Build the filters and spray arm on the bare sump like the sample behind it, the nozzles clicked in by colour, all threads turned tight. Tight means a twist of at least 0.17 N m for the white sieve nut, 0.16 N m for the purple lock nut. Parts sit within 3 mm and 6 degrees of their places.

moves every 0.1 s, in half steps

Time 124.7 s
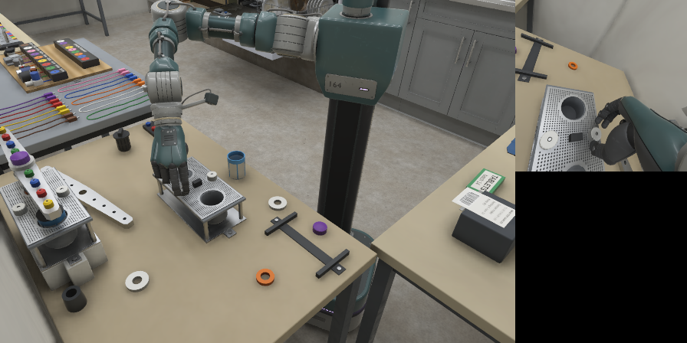C537 R454637421500600500520500402030t515524624i524570626m506570626r490540566l478539559e439575525

R501500502500420500500e494520474
R503498500499412498500e492532455
R503500500499400498500
R503500500499390498500
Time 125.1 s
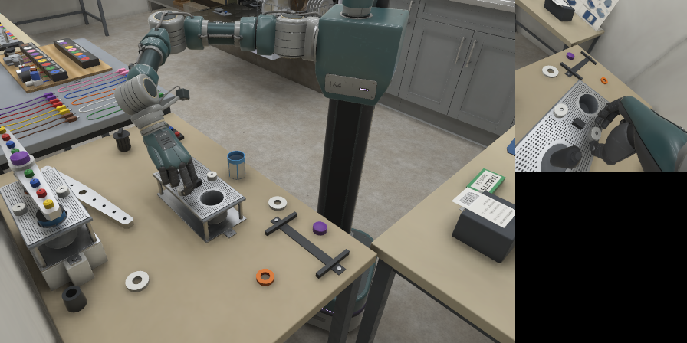C537 R454637421500600501573500432030t515524624i524570626m506570626r490540566l478539559e438580516

R502496499497386500500
R503508500500406500500
R503520500500434500500
R502518503501466502500
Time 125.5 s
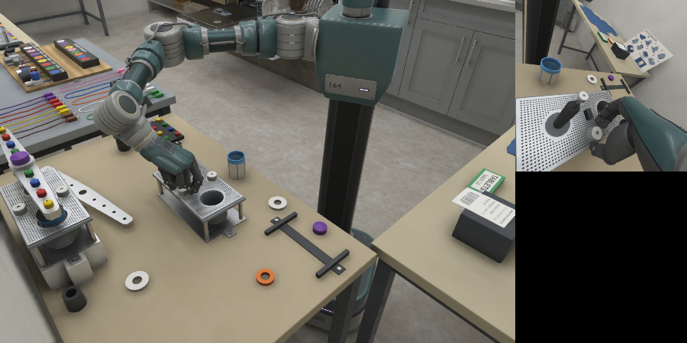C537 R454639421501600500600499491030t515524624i524570626m506570626r490540566l478540559e439582499

R502508503501488502500
hold
Rm501500500
Rt500501500i500497500m501498500
Rt500505500i500494500m500494500
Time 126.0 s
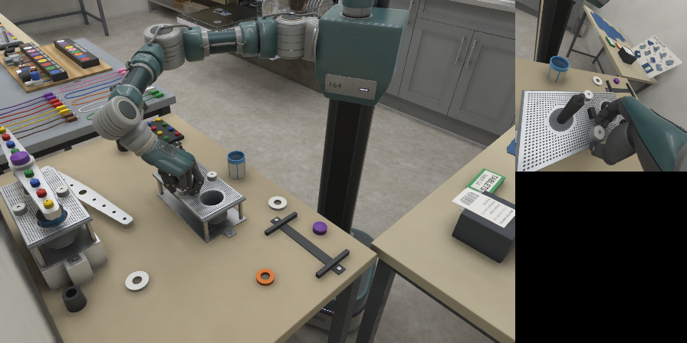C537 R454640421500600500600500497030t515524624i524569626m506569626r490540566l478540559e439583498

R503500500500504500500i500494500
R503500500500510500500i500494500m500494500
R501500502500516500500t500504500m500496500
R501500502498544501500t500500499i500498500m500499500e492494542
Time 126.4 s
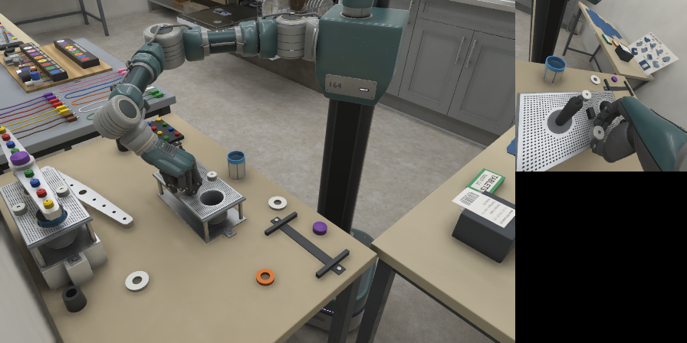C537 R454640421500600500600500491020t515528625i524563626m506564626r490540566l478540559e439583499

R501500502500580503500t501511497i499494498m500495498r500500499l501500499
R502502503501604502500t503522492i498488495m499490495r500500497l501500498
R502502503500610500500t504532487i497483493m499484492l501500497
R502500503498602501500r500500497
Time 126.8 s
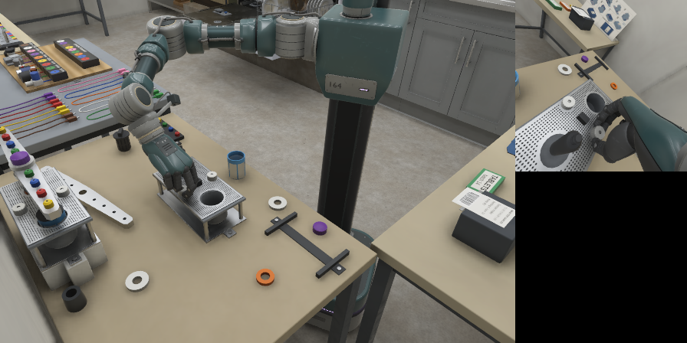C537 R454640421500600501573501432016t514531623i524561625m506562625r490540564l479540557e438582515

R503500500498592501500r500500497l500500498e507492561
R503500500498584501500r500500497l500500498
R503500500498580501500t506529488r500500497l500500498
R504500502501578502500t506528489i497486495m500486494r500500497l501501498
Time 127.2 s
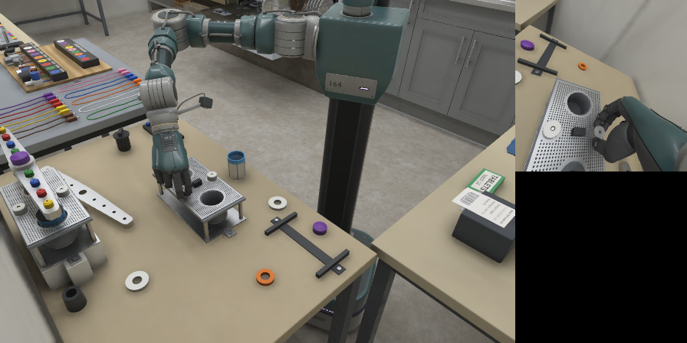C537 R454640421500600500521500402015t514531623i525561625m505562625r490540560l479540555e439581525

R504500502503580500500t506526490m500487494l500501498
R503500500501582502500t505524491i497487496r500501497l500501498
R503500500501584502500t505522492i497488496m500488495l500501498
R504500502501592502500t505521493i497489496m500489495
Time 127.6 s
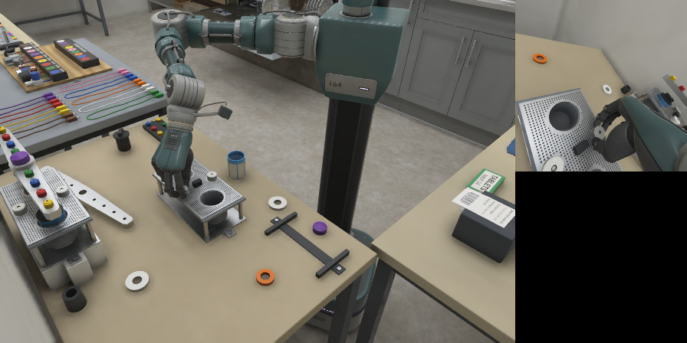C537 R454640421500600500464500407015t514531623i525561625m506562625r491541557l479541552e438581523

R503500500501602502500t505520493i497489496r499501499l500501499
R503500500501608502500t505519494
R503500500501610502500t504519494m500490496r499501499
R503500500501610502500t504521492m500489495r500502499
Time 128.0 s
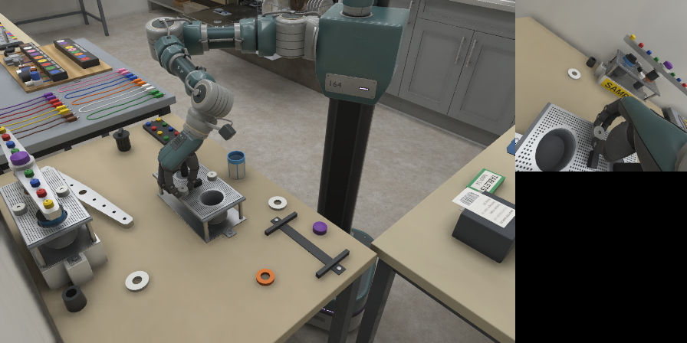C537 R454640421501600499410500455016t515530624i524561625m506562625r490542556l478542551e438582506

R503500500504610502500t504522492i498488496
R504500499504610502500t505524491m499489495
R504500499503610500500t505526490i497487495m499488494
R503500500503610500500m499487494
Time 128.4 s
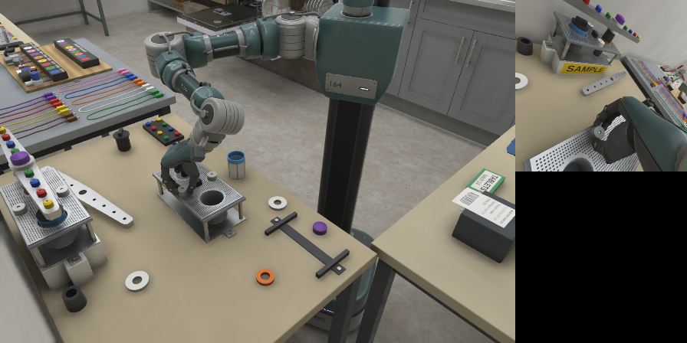C537 R454640421500600499405500531016t513531624i524561625m506562625r490543556l478542551e442586487

R501500502503608500500
R502498503503576500500t509526490m499486494e534376440
R504498502502534499500
hold
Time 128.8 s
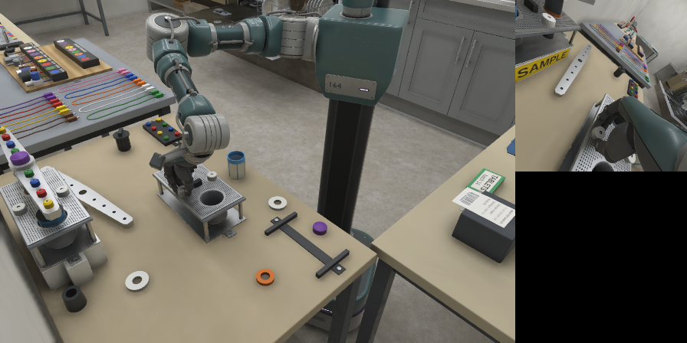C537 R454640420500600500433500574015t510532623i523560625m506564625r490543556l478542551e447569476

Rt512525491i498488496
Rt511520494i498490497m500488495
R505498503500502500500t505508498i499496499m500495498
R504498502t499500500i500501500m500501500
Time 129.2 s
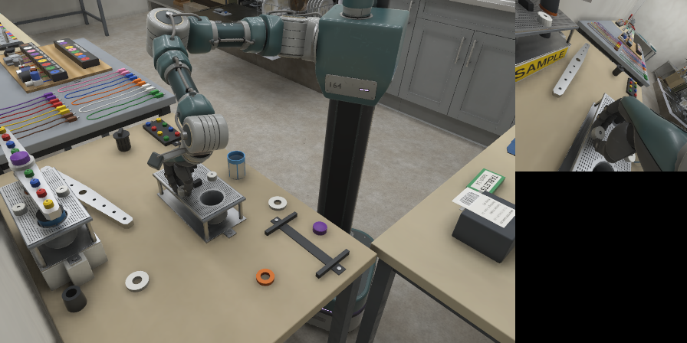C537 R454640421500600500434500575017t511530624i524561625m506564625r490543556l478542551e447568476

R504498502t500499500
Rt500499500i500502500m500502500
Rt501498500i499502500m500502500
Rt501496500i499505500m500505500
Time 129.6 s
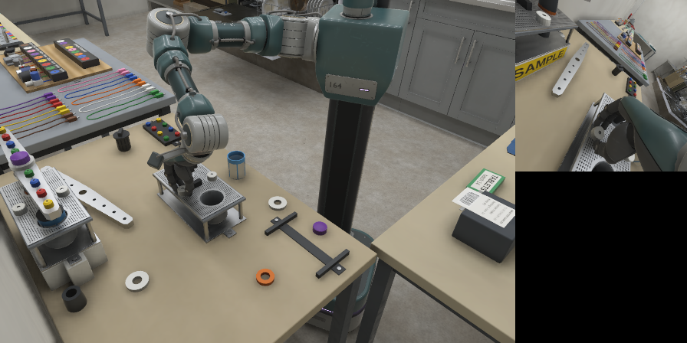C537 R454640421500600500434500575022t510528624i524564625m506566625r490543556l478542551e447568476

R503498500t503495500i499506500m500504500r500499502l500500503
Rt503497501i500506500r500498506l501498505
Rt503499501i500503500r500498504l500499503
R503498500500498500500r500498506l501498505
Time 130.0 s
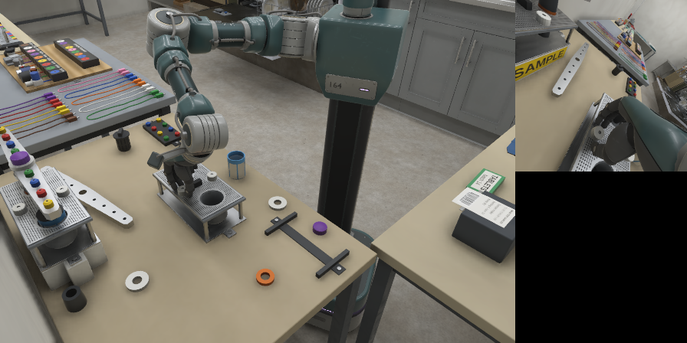C537 R454640421500600500434500575030t513524624i523570625m506570625r490541560l478540555e447568476

R503494500500490500500t502500500i500499500r500499505
R501488502500478500500t502500500r500499505
R502484503500448500500r500500502l500500502e493482523
R504484502499414498500r500500501l500500501e486476544
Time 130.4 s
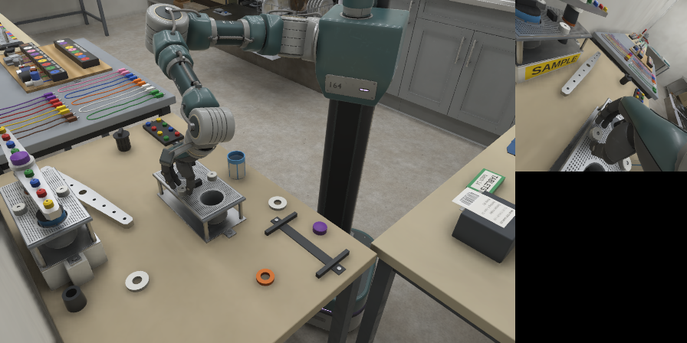C537 R454638421500600500417500555030t515524625i523569625m506570625r490540565l479539559e447567478

R504488502499394498500
R502494503499390498500
R502500503500390500500e474504592
R504500502500390500500
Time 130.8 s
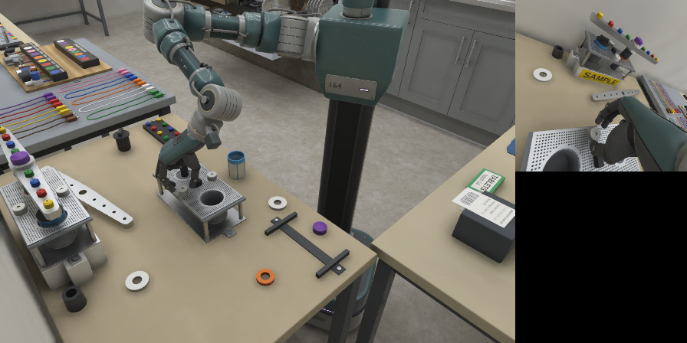C537 R454637421500600501402500480030t515524625i523569625m506570625r490540566l479539559e442565494

R504500502499390498500
R504500502499390498500
R502500503499394498500
R501498502497400500500
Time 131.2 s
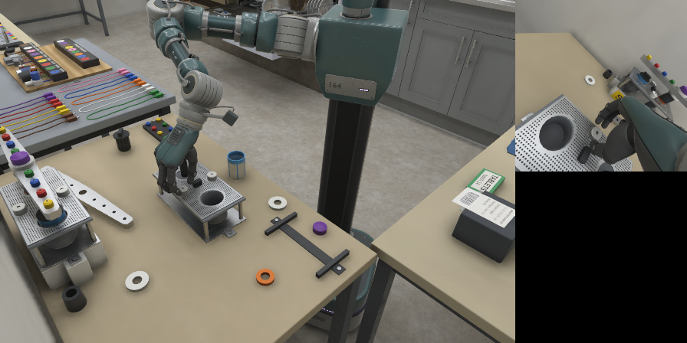C537 R455637421500600501444501417029t515525624i523569625m506570625r490540566l479539559e439571515

R501498502497408500500
R501498502499416498500
R500500500500422497500
R499500498499424498500
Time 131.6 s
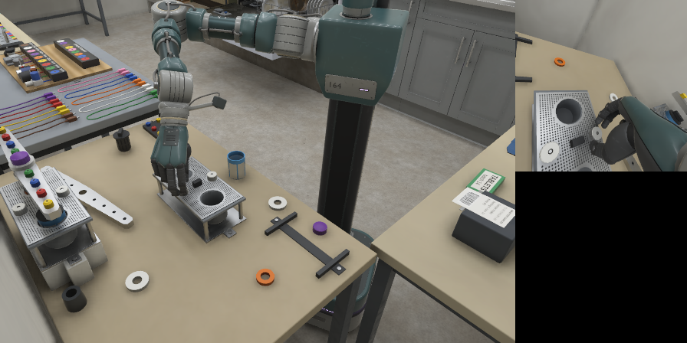C537 R454637421500600501500501400029t515525624i523569625m506570625r490540566l479539559e439575525

R500498500499424498500
R500496500499424498500
R501498502499416498500e494522469
R503498500499408498500
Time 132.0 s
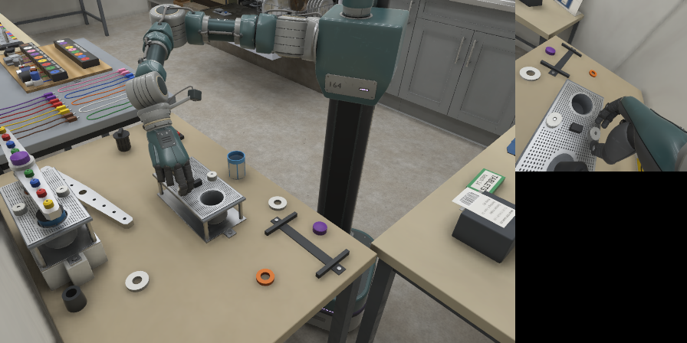C537 R454637421500600501554500416029t515525624i523569625m506570625r490540566l479539559e438577522

R503502500499402498500
R502498499497396500500
R503504500499402498500
R503516500500426500500
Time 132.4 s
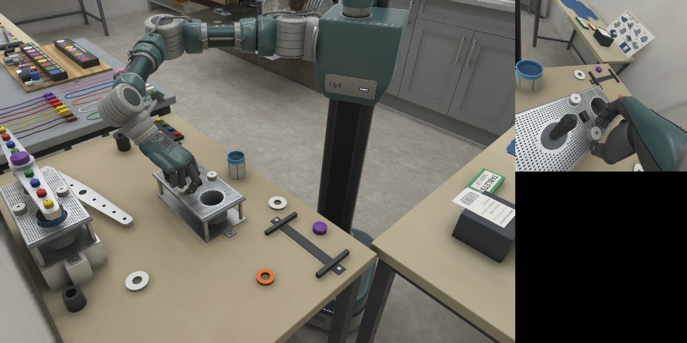C537 R454638421501600500595499470029t515525625i523569625m506570625r490540566l479539559e438579507

R504522502500456500500
R502514503500480500500
hold
hold
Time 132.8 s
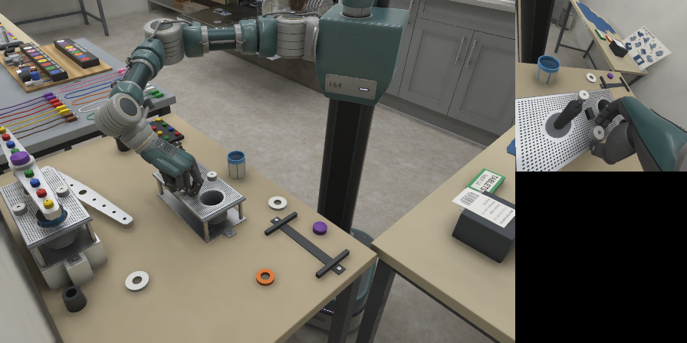C537 R454640421501600500599499484029t515525624i523569625m506570625r490540566l479539559e439581501

R501502502501504502500t500502500i500498500m500498500
R501502502501506502500t500505500i500496500m500495500
R501502502498510501500i500495500
R504502502498518501500t500505500i500495500m500495500
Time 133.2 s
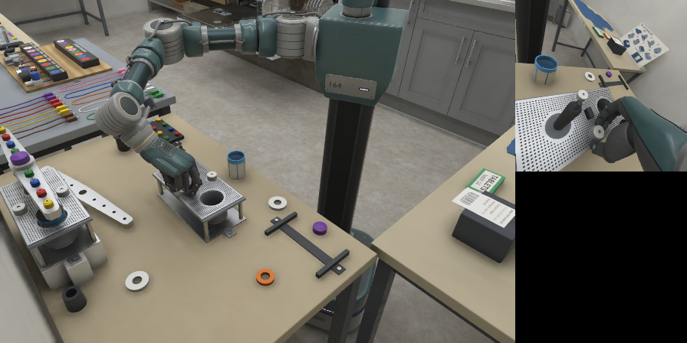C537 R454640421500600499598500479023t515527625i523565625m506565625r490540566l479539559e439581502

R504502502500536500500t500506500i501500500m500495500
R504502502501552502500t501505499i500498499m500498499e498496545
R502504503500562500500t503519494i499492497m500493496r500500498l500500499
R502504503500564500500t505532486i498484494m499486492r500500497l500500497
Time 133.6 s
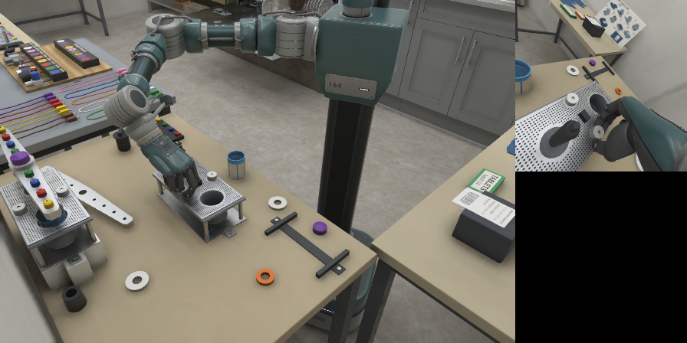C537 R454640421500600500584500446017t513531624i524563625m506563624r490540565l479539559e438580510

R502502503500564500500t507537482i497482494m499483492l501500497
R504502502500562500500t509537481i497481493m499481491r500500497
R506500501500564500500t511538480i496480492m500480490r500500497l501501498
R504500499498564501500t513536482i496482493m500480491l501501498
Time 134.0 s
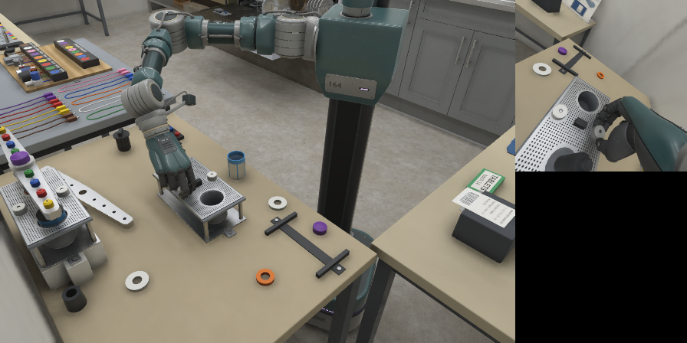C537 R454640421500600501553500415012t506534622i526560624m505562624r490540561l479540555e438580520

R504500499498564501500t515531486i495485494m501483492r500500497l500500498e506492533
R503500500500562503500t517524491i496489496m501488495l500500498
R504500502501562502500t517516495i497492498m503495498r500501497l500500498
R507500505500558500500t518513496i498493498m501496498l500501498
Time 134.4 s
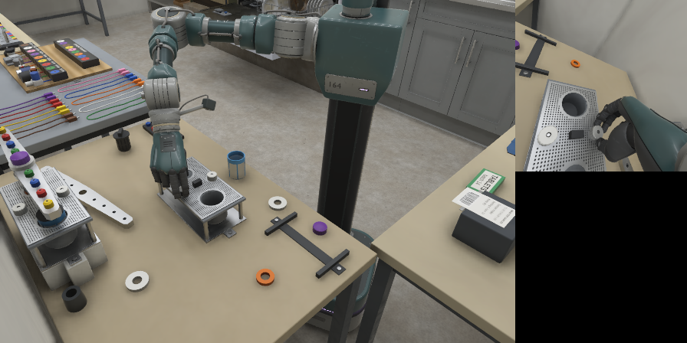C537 R453640421500600500512500401011t506535622i524562625m506559624r491541558l479540553e439579525

R509500505500538500500t517511497i498493498m500497499r500501498l500501498
Rt516510498i498493498r499501498
Rl500501499
Rt517512497i497491497r499501499
Rt513509498i498493498
Rt505503499i499497499m500499499
Rt500499500i501500500m500501500r500499500l500499500
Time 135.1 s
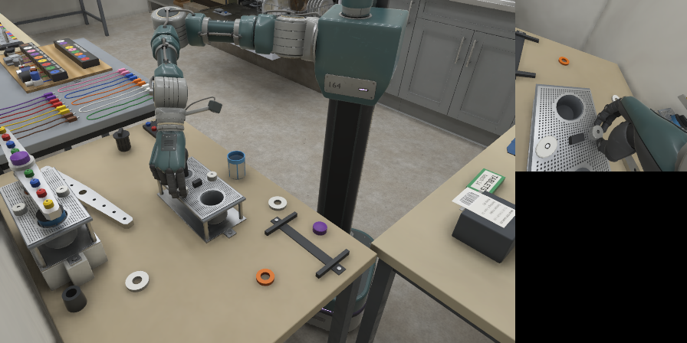C537 R453640421500600499501499400012t505535622i524563625m506560624r490542556l478542551e439579526

Rt501498500i501501500
Rt501498500i500502500m500502500
Rt501498500i500503500m500502500
Rt503494501i500506500m500505500r500500501l501500501
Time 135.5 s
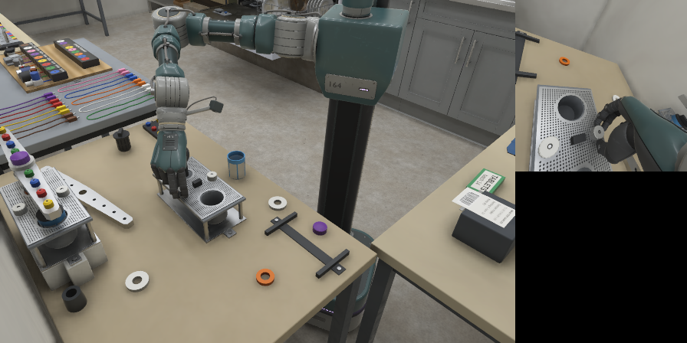C537 R454640421500600499500499400018t505531622i524564625m506563624r490541556l478541551e439579526

Rt507486501i500514500m500513500r500501504l501499503
Rt507483502i500522500m500520500r500499505
Rt506482501i499527499m500519500l501499506
Ri498523499m500511501r500499506
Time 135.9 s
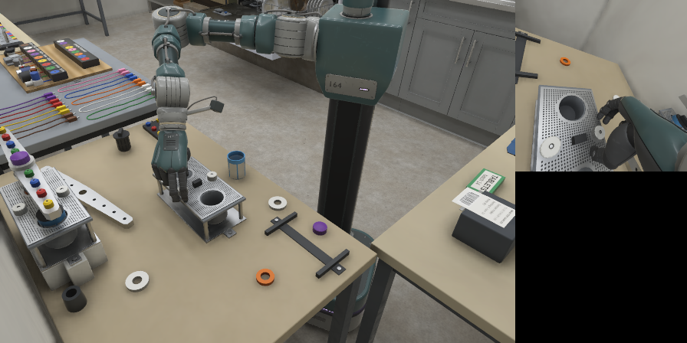C537 R454640421500600500501500400047t512517624i524580625m506579625r490540560l478540554e439579526

Rt503491500i499512499m500503501
Ri500495501r500501503l500500502
Rt502495500i501489501r500500502
Rt502497500r500500501l500500501
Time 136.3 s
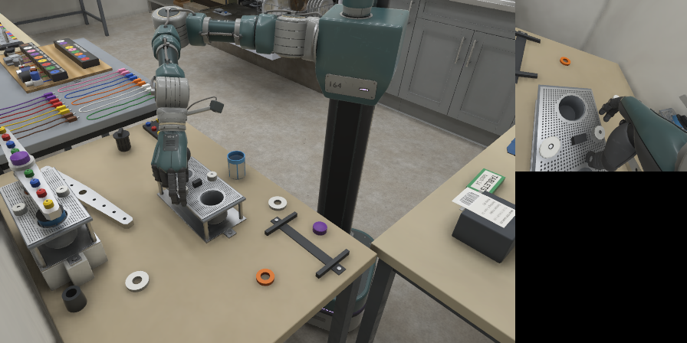C537 R454640421500600500501500400065t515507624i523590625m506585626r490540565l479539559e439579526

hold
R503496500i500497500
R503478500
R503458500500498500500t500501501i500496501
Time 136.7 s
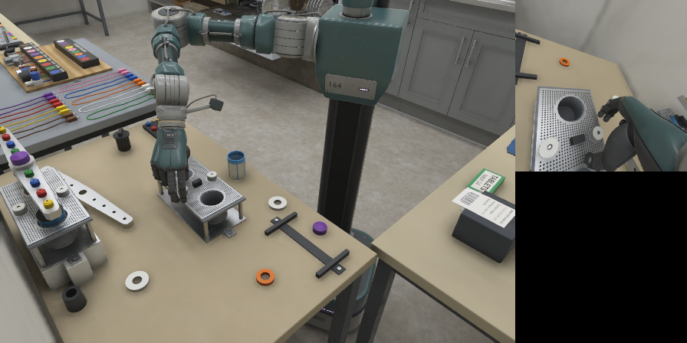C537 R454638421500600500501500400065t516506624i524585625m506585626r490540566l479539559e439579526

R504448502500486500500t499502500i500499500
R505446503500472500500t499503500
R507446505500464500500i500501500
R509446511500462500500
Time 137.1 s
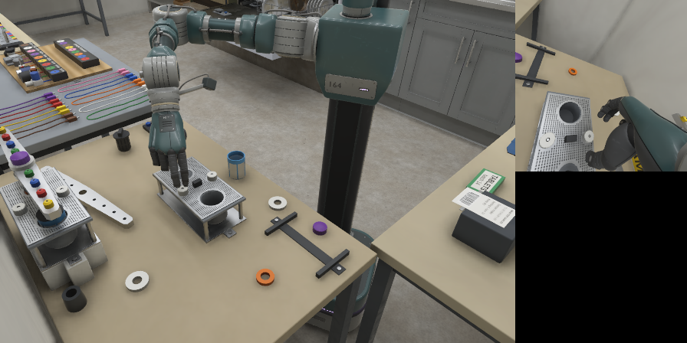C537 R455627422500600500520500402062t515508624i524585625m506585626r490540566l479539559e439578527

R515450516500462500500
R517452522500462500500
R521458527500460500500
R524464530500460500500
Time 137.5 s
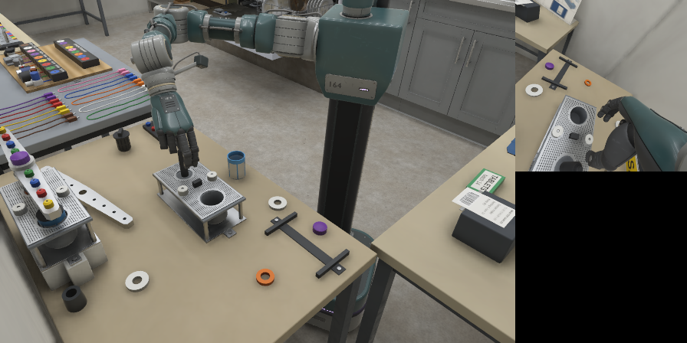C537 R458618427500600500547500412062t515508624i524585625m506585626r490540566l479539559e439577528

R527470534500462500500
R528474539500462500500
R531482542502462499500
R532486543502462499500
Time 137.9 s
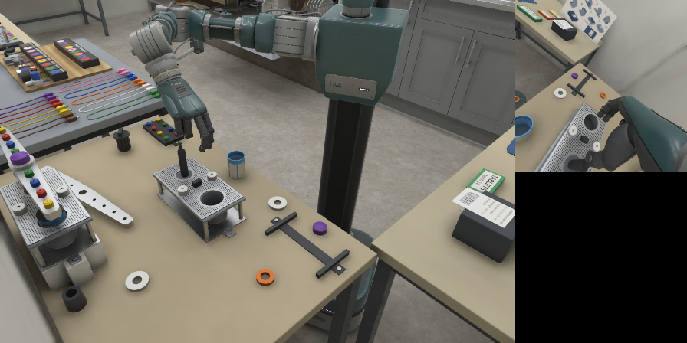C537 R464613435500600500569500428062t515508624i524585625m506585626r490540566l479539559e440577530

R534492542502462499500
R532494543500462500500
R532498543500462500500
R533502545502462499500
